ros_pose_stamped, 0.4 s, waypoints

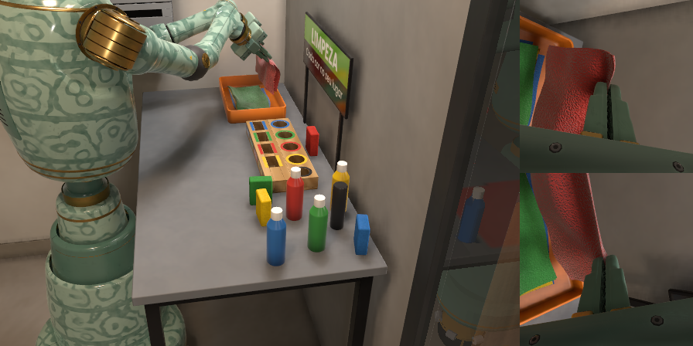R 679 79 201, 74 -2 -68, 64 -29 71, 2. L 755 227 196, 75 11 -65, 65 -30 70, 2. Base. Camera -301 -1254 763, 50 69 -52, 81 -58 0
right_pose: {position: {x: 0.6794, y: 0.0793, z: 0.2015}, orientation: {x: 0.738, y: 0.542, z: 0.319, w: 0.245}}
right_gripper: {position: 0.0021}
left_pose: {position: {x: 0.7550, y: 0.2273, z: 0.1964}, orientation: {x: 0.720, y: 0.556, z: 0.363, w: 0.203}}
left_gripper: {position: 0.0021}
base: {forward: 0.0000, left: 0.0000, turn_left: 0.000}

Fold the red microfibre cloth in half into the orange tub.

right_pose: {position: {x: 0.6826, y: 0.0770, z: 0.1704}, orientation: {x: 0.739, y: 0.543, z: 0.315, w: 0.245}}
right_gripper: {position: 0.0007}
left_pose: {position: {x: 0.7584, y: 0.2259, z: 0.1655}, orientation: {x: 0.715, y: 0.561, z: 0.367, w: 0.199}}
left_gripper: {position: 0.0009}
base: {forward: 0.0001, left: 0.0001, turn_left: 0.000}
